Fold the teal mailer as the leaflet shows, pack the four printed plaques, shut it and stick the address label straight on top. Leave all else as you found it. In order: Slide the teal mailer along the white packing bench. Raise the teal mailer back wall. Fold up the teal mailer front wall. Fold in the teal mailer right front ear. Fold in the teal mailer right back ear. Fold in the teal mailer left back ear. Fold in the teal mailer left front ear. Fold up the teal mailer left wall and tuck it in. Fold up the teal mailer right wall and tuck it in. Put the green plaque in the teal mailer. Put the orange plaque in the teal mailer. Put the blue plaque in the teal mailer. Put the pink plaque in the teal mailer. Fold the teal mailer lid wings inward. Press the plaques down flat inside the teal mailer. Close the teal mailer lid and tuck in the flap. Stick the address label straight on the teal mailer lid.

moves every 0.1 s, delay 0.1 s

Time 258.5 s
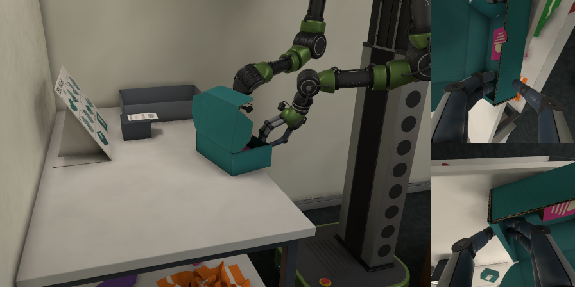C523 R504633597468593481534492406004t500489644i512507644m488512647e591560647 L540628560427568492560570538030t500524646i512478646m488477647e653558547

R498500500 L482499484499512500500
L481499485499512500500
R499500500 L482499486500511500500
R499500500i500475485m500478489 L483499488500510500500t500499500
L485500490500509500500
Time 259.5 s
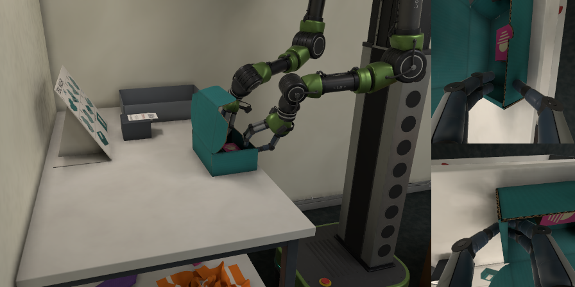C523 R503633596467593481534492406003t500489644i512509645m488509646e590560646 L528628551427568512569570520030t500525646i512478646m488477647e640561550

L501499500500500501500
hold
Lt500498500
hold
Rt500514494i500485493m500490496 L501499501
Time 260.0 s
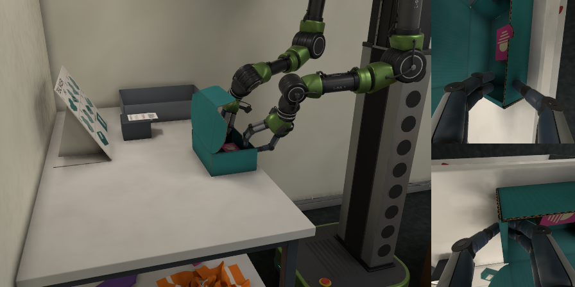C523 R503633596467593481534492406003t500489644i512509645m488509646e590560646 L528627551427567512568570520030t500524645i512478646m488477647e641561550

Rt500500501i500499500m500499500 L504497502
R500501500500500500500t500499500i500501500m500501500 L506494503
R500501500t500497500i500502500m500503500 L508491504499500501500
R500501500500501500500t500497499i500503499m500503499 L506488505496501503500t500501500
Rt500492500i500508500m500510500 L503485507492503505500
R500497500500501500500t500490500i500512500m500511500 L498483509489504508500
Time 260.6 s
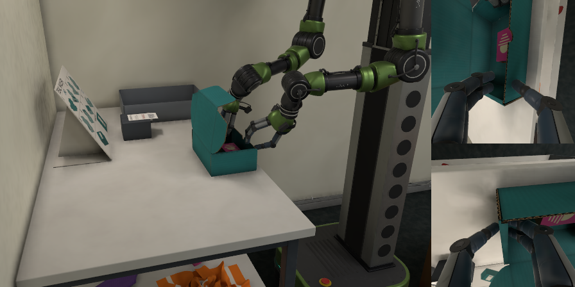C523 R503634596468593481533492406011t500485645i512513645m488513646e590560646 L530624552426566510567572517029t500523645i512478646m488477647e645560550

R500492499500501500500t500493500i500509501 L494482510487504510500
R500482500500502499500t500497500 L492483512487504510500
R499471502500501498500t500499501 L489485515489504509500
R495464512497500495500 L487490519492503507500
R489464526492499491500 L485495523
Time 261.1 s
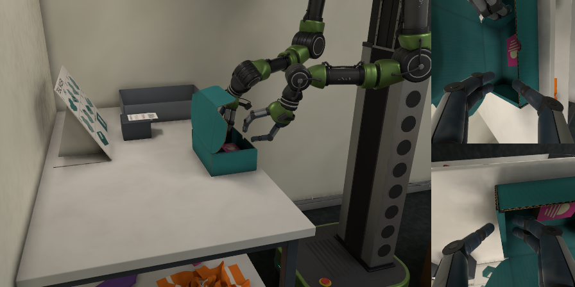C523 R502627596469593481531492405030t500476645i512523646m488523646e590560647 L526617557418557504557582500030t500524645i512478646m488477647e647560548

R482469540486498488500 L484499526
R474474551481497485500 L484501527
R465477553478497483500 L485504526
R454478548477496482500 L486507522
R446480535477496482500 L489510517
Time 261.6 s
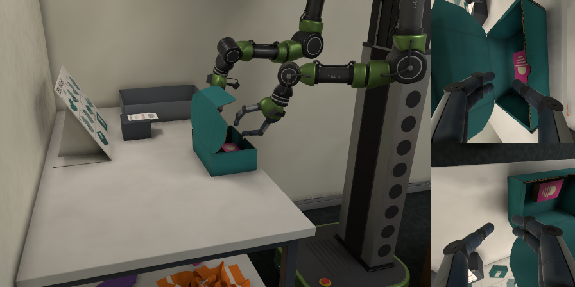C523 R493615614489590458530463412030t500476646i512523646m488523646e583559650 L519617568417555503555583497030t500524645i512478646m488477647e639561548

R438482520477496482500 L493512511
R439486506478496483500 L497513507
R444489496481497485500 L501513503
R454493492484498487500 L503512501
R467495492489499491500 L505512500
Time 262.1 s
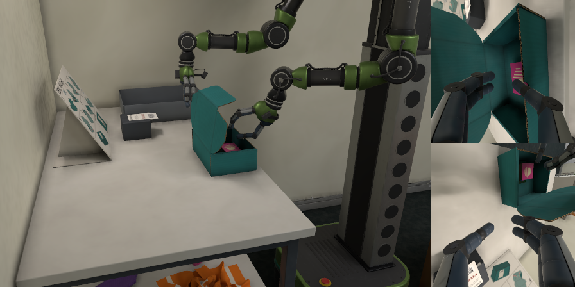C523 R468609619513571431521430432030t500476646i512523646m488523646e547544652 L517623572417555503555583497028t500523645i512478646m488477647e636561548

R480496494493499494500 L506515499t500503501
R491498496 L506516499t500507502
L505516499t500512503
L504514499t500517505
Lt500522506
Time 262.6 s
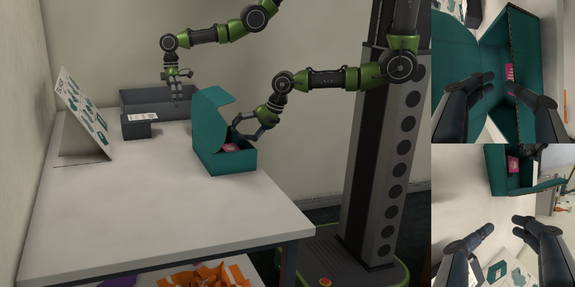C523 R461608617519564425516423438030t500476646i512523646m488523646e536535652 L518626572417555503555583497015t500509640i512478646m488477647e636561548

Lt500527507
R500500500 Lt500530507
Lt500533508
Lt500536507
Lt500539507
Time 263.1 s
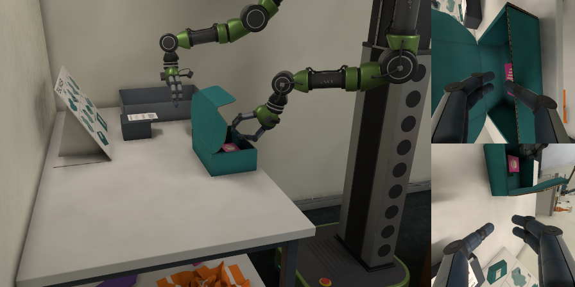C523 R461608617519564425516423438030t500476646i512523646m488523646e536535652 L518625572417555503555583498016t500510641i512478646m488477647e635561548

Lt500541506
R499500499 L504514499499500500500t500543505
R499500498 Lt500545505
L504515499
hold
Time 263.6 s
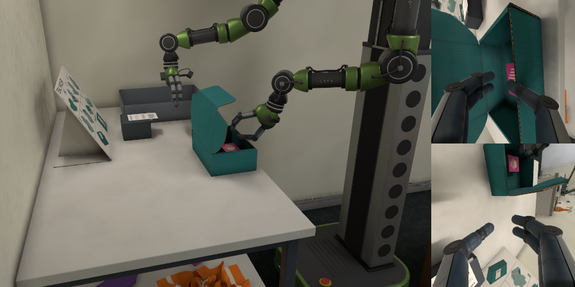C523 R461608617519564425516423438030t500476646i512523646m488523646e535535652 L518624572417555503555583497020t500514643i512478646m488477647e635561548

hold
R503503491 L504515499
R507507482 L504514499
R513511472 L504513499
R516513468500501500500 L504512499
R520512474500502500500
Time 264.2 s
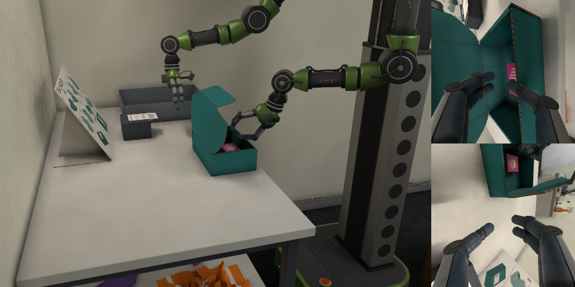C523 R464610610519564426516423438030t500476646i512523646m488523646e539538649 L517624572417555503555583497022t500517644i512478646m488477647e635561548

R523511483500503500500 L505513499
R526509495500504500500
R528508502499505500500 Lt500538502
R530508504498508500500
R531508503497510499500
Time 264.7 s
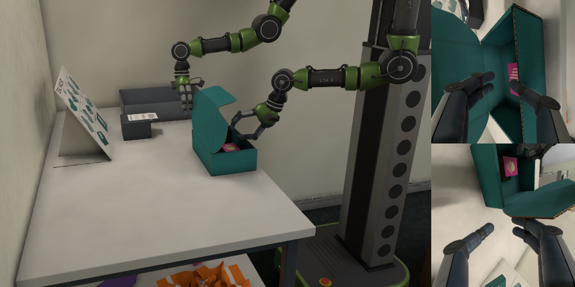C523 R474615605515564425513423437030t500476646i512523646m488523646e553548649 L517623572417555503555583497025t500520645i512478646m488477647e636561548

R531508498496512499500i500500501
R529506493495514499500
R527504486495515499500i500501501
R523500480494516500500
R519497476494516500500i500504501
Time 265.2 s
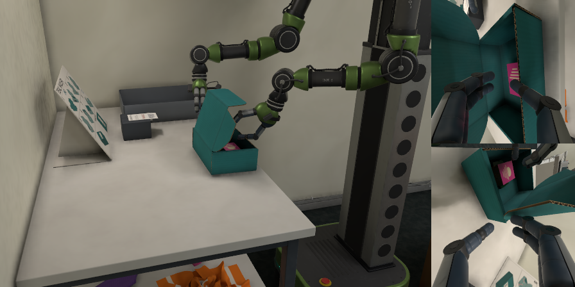C523 R486617603500559419500419441029t500476646i512520646m488523646e571556651 L518623572417555503555583497026t500520645i512478646m488477647e636561548

R514494473493516500500
R511492471494515500500i500505501
R510492471495514501500i500506502 L503515498
R509493471496513501500
R508495473496511501500i500506502
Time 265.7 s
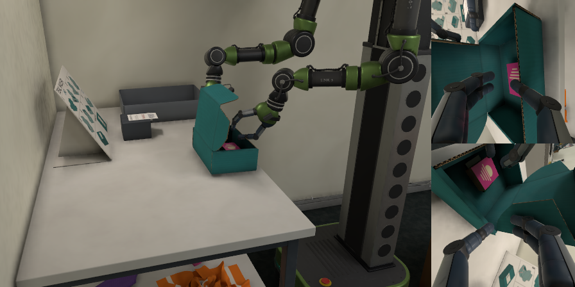C523 R491614592480553417488415449029t500476646i512522647m488522646e584559651 L518623572417555503555583498026t500521645i512478646m488477647e636561548

R506497479497508500500
R504498486498505500500i500503500m500502501
Ri500499499m500503501
Ri500497499m500504502
Ri500497499
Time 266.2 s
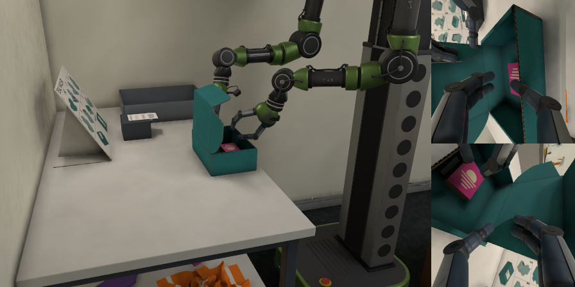C523 R493612585472550418483413453030t500476646i512526647m488521646e587560651 L518623572417555503555583497026t500521645i512478646m488477647e636561548

Rm500505502
hold
hold
hold
R496502507501496500500m500505501
R492503516502492500500m500505500 L504514498
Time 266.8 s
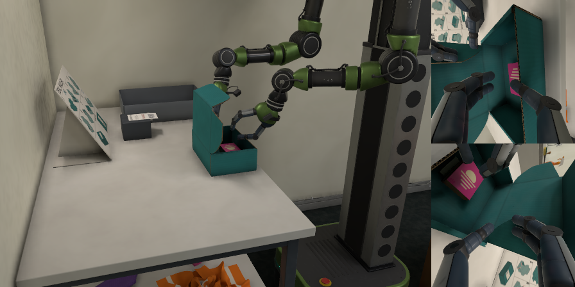C523 R493612585472550418483413453030t500476646i512523647m488522647e586560651 L518623572417555503555583497026t500521645i512478646m488477647e636561548

R489506527504488499500 L503512499
R491508534505485499500 L501509499
R499509537506484499500 L500504499
R510508536505486499500m500499500 L500499499
R523504528504492499500m500497500 L502493496500501500500
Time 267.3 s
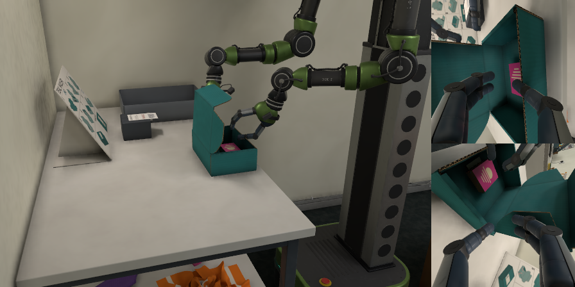C523 R491615598488555417493416446032t500476646i512523647m488526647e581559652 L517622572417556503556583497033t500528646i512478646m488477647e635561548

R533501516502500499500 L506487490500503500500t500526500
R537498499501511500500 L513485476499508500500t500518499
R538497483500519500500m500499500 L519485460499514500500t500508499
R535497471500524500500 L523488445499520500500t500496500
R532498465500527500500 L524491435499524499500t500485500
